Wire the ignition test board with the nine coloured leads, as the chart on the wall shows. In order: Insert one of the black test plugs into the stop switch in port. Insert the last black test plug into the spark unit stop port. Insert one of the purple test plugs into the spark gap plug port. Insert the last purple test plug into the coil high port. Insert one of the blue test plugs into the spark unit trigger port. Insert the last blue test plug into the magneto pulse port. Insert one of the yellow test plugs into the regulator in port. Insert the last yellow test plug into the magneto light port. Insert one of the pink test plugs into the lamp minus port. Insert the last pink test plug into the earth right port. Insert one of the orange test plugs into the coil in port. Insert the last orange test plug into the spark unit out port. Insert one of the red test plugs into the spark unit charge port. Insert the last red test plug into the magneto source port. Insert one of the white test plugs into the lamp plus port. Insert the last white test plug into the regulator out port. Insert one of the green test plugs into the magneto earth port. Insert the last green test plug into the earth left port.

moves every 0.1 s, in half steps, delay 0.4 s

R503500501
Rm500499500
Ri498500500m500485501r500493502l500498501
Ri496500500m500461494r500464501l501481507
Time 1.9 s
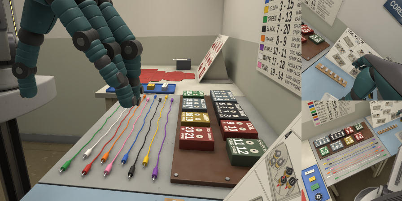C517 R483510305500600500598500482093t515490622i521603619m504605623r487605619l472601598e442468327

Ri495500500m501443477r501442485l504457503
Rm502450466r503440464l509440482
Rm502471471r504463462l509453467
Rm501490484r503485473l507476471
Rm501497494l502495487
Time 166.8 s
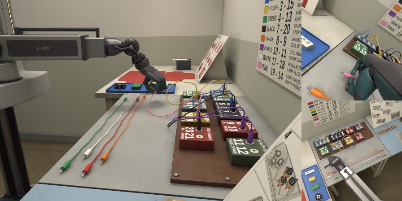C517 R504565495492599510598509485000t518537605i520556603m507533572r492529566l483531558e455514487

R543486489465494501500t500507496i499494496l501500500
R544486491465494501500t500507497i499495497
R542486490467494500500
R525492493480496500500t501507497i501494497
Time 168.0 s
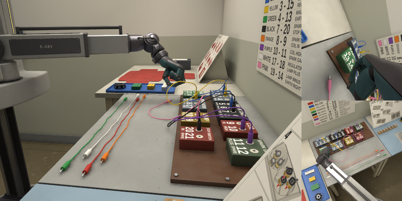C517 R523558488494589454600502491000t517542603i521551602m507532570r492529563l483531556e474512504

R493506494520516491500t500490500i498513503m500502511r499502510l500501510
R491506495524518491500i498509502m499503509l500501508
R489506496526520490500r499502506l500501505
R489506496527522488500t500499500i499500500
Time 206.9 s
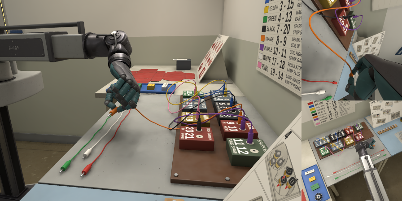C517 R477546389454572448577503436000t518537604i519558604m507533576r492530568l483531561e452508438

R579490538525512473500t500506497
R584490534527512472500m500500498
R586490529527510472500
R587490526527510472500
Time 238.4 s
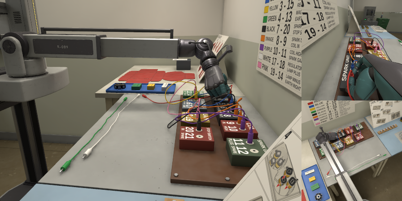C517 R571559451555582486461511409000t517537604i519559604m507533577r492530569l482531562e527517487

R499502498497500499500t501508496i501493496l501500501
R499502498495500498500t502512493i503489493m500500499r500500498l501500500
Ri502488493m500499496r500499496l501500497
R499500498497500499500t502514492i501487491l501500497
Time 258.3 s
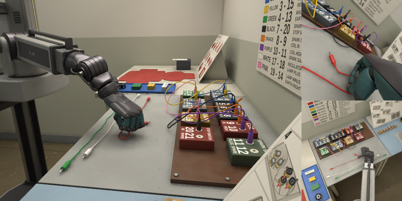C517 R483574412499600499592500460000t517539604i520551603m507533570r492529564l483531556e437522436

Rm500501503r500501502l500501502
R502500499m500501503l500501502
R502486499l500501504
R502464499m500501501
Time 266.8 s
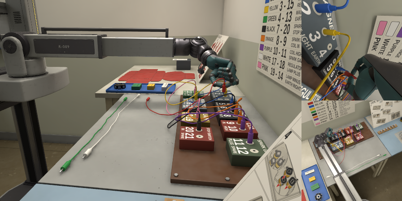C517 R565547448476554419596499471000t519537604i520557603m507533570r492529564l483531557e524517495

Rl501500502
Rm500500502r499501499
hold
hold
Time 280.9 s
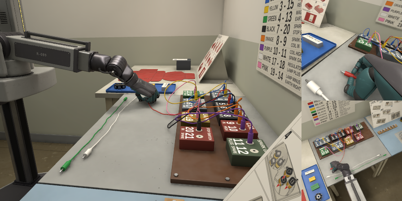C517 R495577498504593538599500489000t519535602i519559603m506536587r491531578l482533570e440528483

R502504499m500498496r500499496l502499496
R502496499t499506498i501493497m500498496r500499496l502500496
R502488499m500499496r500499496l501500496
R502480499t500505497i501494497m500499496r500499496l501499496
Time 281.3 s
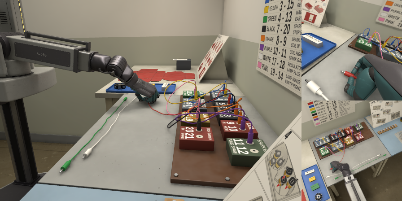C517 R495577498504593538599500489000t519536602i519558602m506536585r491531577l482532568e441528483

R502476499t500502498i501497498m500499496r500499496l500499496
R502474499t500501499i501497499m500499496r500499496
R501480497i500497499m500499496r500499496
R501490497m500500497r500500497l500501500
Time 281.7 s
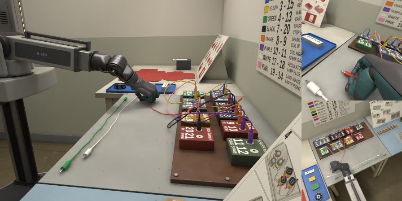C517 R495576498504593537599500489000t518537603i519558603m506533580r492530572l484531563e440527483

Rl500501501
hold
hold
R517496503491498500500
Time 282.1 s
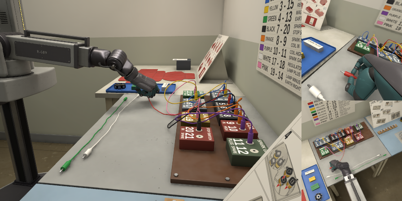C517 R495570498504593537599500489000t519537604i519559604m507532575r492528568l483530559e440523483

R535490508481496498500
R552484512475494498500t500502498i501496498r500501498
R560482512469492499500
R567480511465492496500
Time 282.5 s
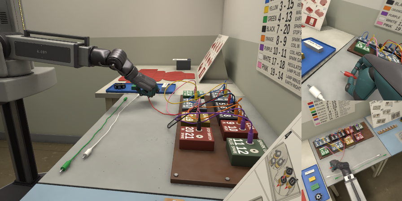C517 R495570498504593537599500489000t519537604i519559604m507532573r492529567l483531559e440523483

R570478508463492495500m500500499r500500497l501500500
R571480505463492497500t500503498i501495497m500500498
R572480502463492497500t500504497i501494496r500500497l501500499
R571478501463492497500t500505496i501493496m500500498
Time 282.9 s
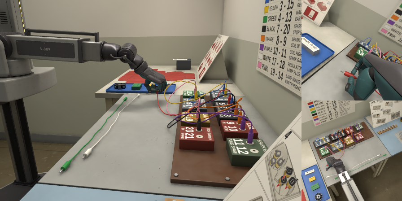C517 R507567500504598517600497495000t519537603i519558604m507532573r492529567l483531559e450519490

R570478499463492497500t500506496
R572478498463492495500t500507496i501492496
R572478498463492495500
R571478496463492497500t500509495i502491495r500500498
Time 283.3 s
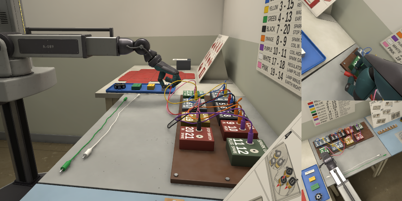C517 R522562500506599490600494502000t519537603i519558603m507532572r492529565l483531558e464514500

R568480495463492497500m500500499
R570480494463492497500
R570480494463492495500
R570480494461492496500
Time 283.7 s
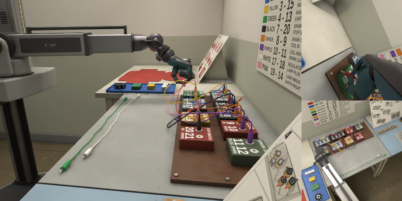C517 R538557499510592463599493510000t519537604i519558603m507532571r492529565l483531557e479512509

R569480493462492498500
R569480493463490497500
R569480493463490497500
R567482492463492497500
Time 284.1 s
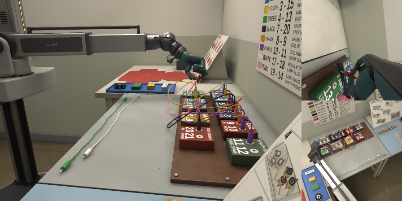C517 R554551498515578440598494517000t518537604i520557603m507532570r493529564l483531557e492512516

R562490491465492496500
R548510494474494496500
R529530496484496499500
R514542496t501508495i500494497
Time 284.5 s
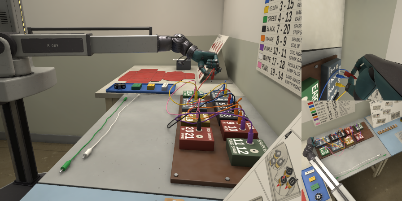C517 R569546497521559422597498524000t518537604i520557603m507532570r493529564l483531557e506514522

R503540497497498499500t501505496i500496498l501500500
R498526496t501504497i500497499m500500501l500500501
Rm500500502r499500499
Rl500500502
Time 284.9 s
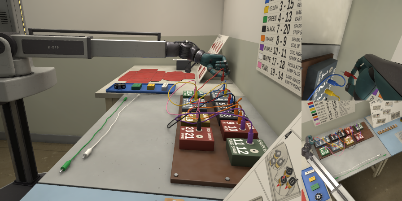C517 R578548496524544414596501528000t518537604i520557603m507532570r493529564l483531557e514521525

Rm500500502l501500502
hold
R499504494496500502500
R498508490491500504500
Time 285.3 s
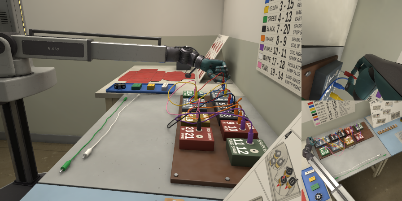C517 R578553495525544414596501528000t519537604i519558604m507532571r492529564l483531557e515526525

R497508484493500503500
R494506478496500502500
R494504483
hold
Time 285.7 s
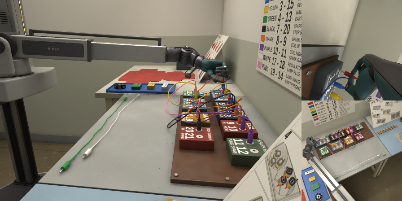C517 R578553495525542413596502528000t519537604i519558604m507532572r492529565l483531558e515527525

R500498500
R502496504
R502496505
R502498504
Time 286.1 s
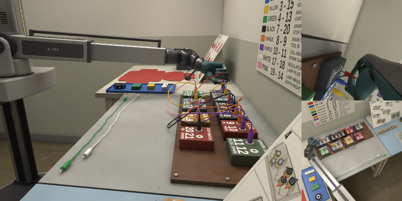C517 R577554492524540412596504528000t519537604i519558604m507532572r492529565l483531558e514528523

R501498502
hold
hold
hold
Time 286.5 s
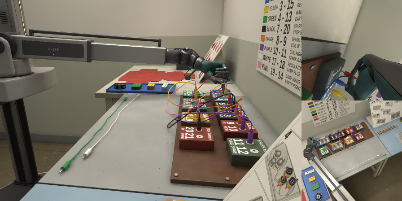C517 R578554493524540412596504528000t519537604i519558604m507532572r492529565l483531558e514528524

R501500497
R502502499498500501500
R499504498
R499506498
R499508498
R499508498
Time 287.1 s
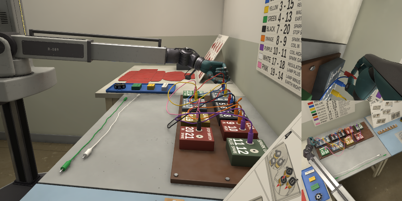C517 R578554493524540411596505528000t519537604i519558604m507532572r492529565l483531558e515528524

hold
R501502497
hold
Ri501495497
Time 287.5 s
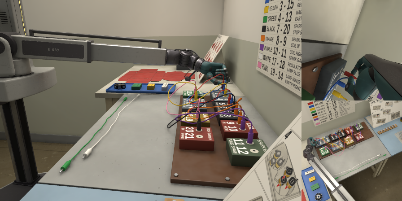C517 R578555493524539411596505528000t519537603i519558604m507532572r492529565l483531558e515529525

Rt500505497i501494496m500500499l501500501
Rt501507496i502492495
R502500499t501513492i503487492m500500501r500501499l501500502
Rt501516490i503485490m500501500l501500501
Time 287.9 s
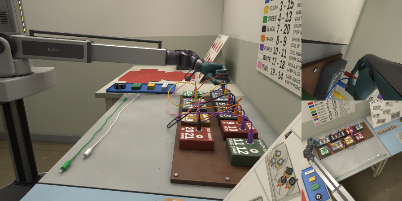C517 R578556493524539411596505528000t519537603i519558604m507532572r492529565l483531558e515530525

R500504500t502515490i503486491m500500499r500500498l501500500
R499506498t502511493i502492495m500500497r500499497l500500499
R501508497i502492495
R501510497t502513491i502490494m500500499
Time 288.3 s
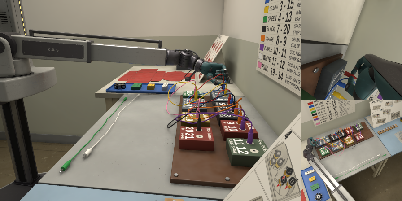C517 R578556493524539411596505528000t519537604i519557603m507532572r492529565l483531558e515530525

R501510497t502515489i501487492
Rt502517488i502486491
Rt503519486i503485490
Rt504521484i504483488
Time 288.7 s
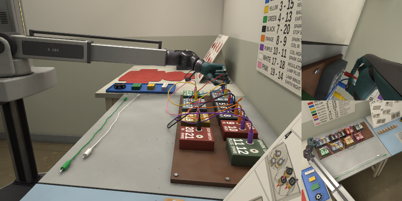C517 R578557494524539411596505528000t519537604i521557603m507532569r492529564l483531557e515530525

hold
R500508496504500498500t504521483
R500514496506500495500
R500518496
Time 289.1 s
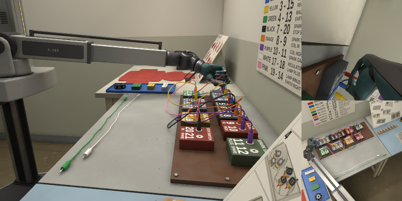C517 R578557494524539411596505528000t518537604i519556603m507532570r492529563l482531557e515531525

R500520496
hold
Rt503521484i505481485
R502510495
